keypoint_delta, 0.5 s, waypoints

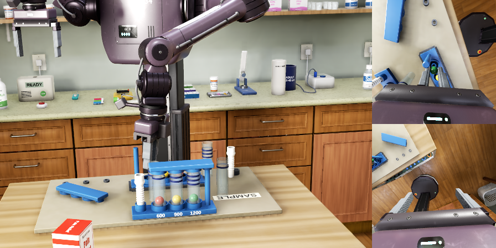R -421 161 1451, 0 100 0, -96 0 27, 110. L -102 424 1238, -10 99 4, 37 0 93, 19. Base. Camera 498, -1 25 97, 100 2 0

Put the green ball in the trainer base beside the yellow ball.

R500500500500500500500500500 L500524500505500514494500486 B500500500
